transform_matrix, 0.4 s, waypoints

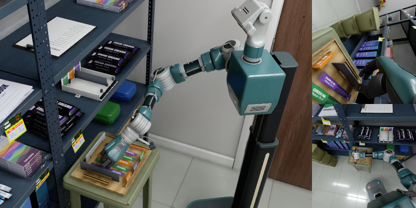R 650 104 310, 49 -30 -82, 53 85 0, 16, tips 14 31 125, 24 62 126, 6 62 125, -10 40 66, -22 39 59. Base. Camera 695 1293 1536, -16 -78 -61, -99 16 5
matrix: -0.693 0.527 0.492 0.650 0.430 0.850 -0.304 0.104 -0.578 0.001 -0.816 0.310; gripper: 0.016; thumb: 0.014 0.031 0.125; index: 0.024 0.062 0.126; middle: 0.006 0.062 0.125; ring: -0.010 0.040 0.066; little: -0.022 0.039 0.059
base: 0.000 0.000 0.000

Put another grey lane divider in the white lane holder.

matrix: -0.693 0.527 0.492 0.670 0.430 0.850 -0.304 0.103 -0.578 0.001 -0.816 0.267; thumb: 0.015 0.031 0.125; index: 0.024 0.063 0.126; ring: -0.010 0.041 0.066; little: -0.021 0.039 0.059
